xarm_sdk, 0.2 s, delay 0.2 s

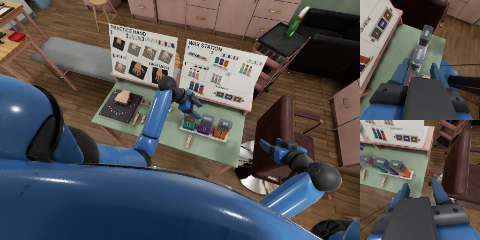R 397 -271 299, 62 25 -74, 37 -93 0, 59. L 484 49 242, 11 -64 -76, -99 -17 0, 59. Base. Camera 91 19 902, 43 14 -89, 31 -95 0
right.set_servo_cartesian([396.7, -271.0, 299.2, 179.7, -42.1, 22.1])
right.set_gripper_position(534)
left.set_servo_cartesian([484.5, 49.4, 242.3, 179.8, -40.7, -80.1])
left.set_gripper_position(534)
base.move(0.0, 0.0, 0.0)

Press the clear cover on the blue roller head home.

right.set_servo_cartesian([396.4, -270.8, 299.6, 179.7, -42.1, 22.1])
left.set_servo_cartesian([451.6, 142.4, 290.1, 180.0, -41.3, -58.0])
base.move(0.1, -0.1, 0.0)
